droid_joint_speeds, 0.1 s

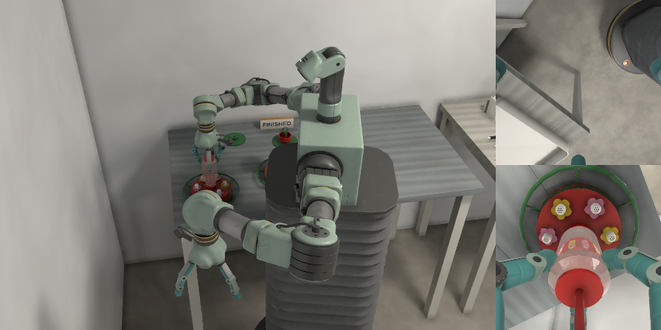R joints 57 50 -58 117 -154 131 149, 430 -264 156, 0 0 -100, 74 67 0, 49, tips 0 -32 145, 28 17 146, -29 17 146. L joints 5 110 -1 128 -101 98 -84, 303 422 317, 0 0 -100, 0 -100 0, 142, tips 0 82 147, 71 -41 147, -71 -41 147. Torso joints 485. Base. Camera 95 1287 1352, 10 -79 -61, -99 -11 -2

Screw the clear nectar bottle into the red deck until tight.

[0.07, 0.00, -0.06, -0.01, 0.04, 0.01, -0.14, 0.76, 0.000, -0.090, 0.030, 0.140, 0.070, 0.060, -0.140, 0.060, 0.060, 0.00, 0.00, 0.00, 0.00, 0.00, 0.00, 0.00, 0.00, 0.000, 0.000, 0.000, 0.000, 0.000, 0.000, 0.000, 0.000, 0.000, 0.000, 0.000, 0.000, 0.00]
